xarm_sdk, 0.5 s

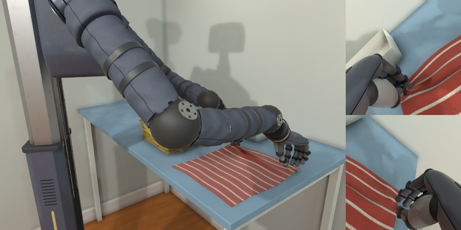R 623 -166 45, 17 8 -98, 88 44 18, 5, tips 14 38 122, 23 58 127, 4 57 125, -12 57 122, -28 59 109. L 534 33 31, 11 6 -99, -89 -44 -12, 0, tips 14 -52 120, 22 -54 125, 4 -53 124, -13 -49 122, -27 -51 109. Base. Camera 173 -854 442, 13 94 -30, 99 -15 -2
right.set_servo_cartesian([623.2, -166.3, 45.1, 169.4, 0.2, 116.3])
right.set_gripper_position(41)
right.move_thumb(14.0, 37.9, 122.2)
right.move_index(22.7, 57.9, 126.8)
right.move_middle(3.9, 57.2, 125.3)
right.move_ring(-12.1, 57.1, 122.0)
right.move_little(-27.9, 58.6, 109.3)
left.set_servo_cartesian([534.2, 33.5, 31.1, -172.9, 0.3, -63.8])
left.set_gripper_position(0)
left.move_thumb(14.4, -51.6, 119.8)
left.move_index(22.1, -54.3, 125.4)
left.move_middle(3.8, -52.8, 124.3)
left.move_ring(-12.5, -48.9, 121.5)
left.move_little(-27.2, -51.0, 109.3)
base.move(0.0, 0.0, 0.0)

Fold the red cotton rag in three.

right.set_servo_cartesian([619.9, -168.0, 54.0, 169.8, 0.4, 116.4])
right.set_gripper_position(120)
right.move_thumb(13.8, 32.3, 123.4)
right.move_index(21.8, 60.8, 126.3)
right.move_middle(3.8, 61.0, 125.9)
right.move_ring(-12.1, 60.9, 121.9)
right.move_little(-27.9, 62.9, 109.3)
left.set_servo_cartesian([543.2, 38.3, 24.1, -175.8, 0.0, -63.7])
left.set_gripper_position(37)
left.move_thumb(15.2, -36.7, 123.9)
left.move_index(21.8, -57.5, 125.4)
left.move_middle(4.0, -57.4, 125.2)
left.move_ring(-12.5, -56.6, 121.5)
left.move_little(-28.3, -59.2, 109.2)
